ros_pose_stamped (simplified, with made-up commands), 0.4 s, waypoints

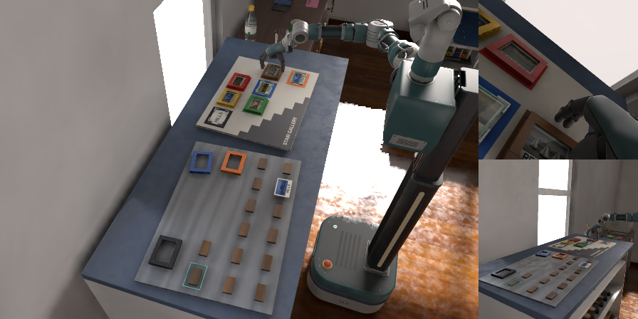R 598 -422 45, -1 0 -100, 100 -3 -1, 80, tips 15 -1 124, 24 94 126, 6 94 125, -10 42 58, -22 41 53. Base. Camera 263 1086 1144, 20 -63 -75, -95 -32 1
pose: {position: {x: 0.5981, y: -0.4221, z: 0.0448}, orientation: {x: -0.716, y: -0.698, z: 0.003, w: 0.002}}
gripper: {position: 0.0798}
thumb: {thumb_x: 0.0154, thumb_y: -0.0009, thumb_z: 0.1245}
index: {index_x: 0.0238, index_y: 0.0937, index_z: 0.1257}
middle: {middle_x: 0.0063, middle_y: 0.0941, middle_z: 0.1253}
ring: {ring_x: -0.0097, ring_y: 0.0420, ring_z: 0.0579}
little: {little_x: -0.0219, little_y: 0.0406, little_z: 0.0528}
base: {forward: 0.0000, left: 0.0000, turn_left: 0.000}

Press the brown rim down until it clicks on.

pose: {position: {x: 0.5980, y: -0.4221, z: 0.0445}, orientation: {x: -0.714, y: -0.700, z: 0.003, w: 0.002}}
gripper: {position: 0.0729}
thumb: {thumb_x: 0.0155, thumb_y: 0.0050, thumb_z: 0.1245}
index: {index_x: 0.0239, index_y: 0.0898, index_z: 0.1257}
middle: {middle_x: 0.0063, middle_y: 0.0895, middle_z: 0.1253}
ring: {ring_x: -0.0097, ring_y: 0.0400, ring_z: 0.0660}
little: {little_x: -0.0207, little_y: 0.0389, little_z: 0.0595}
base: {forward: 0.0000, left: 0.0002, turn_left: 0.001}
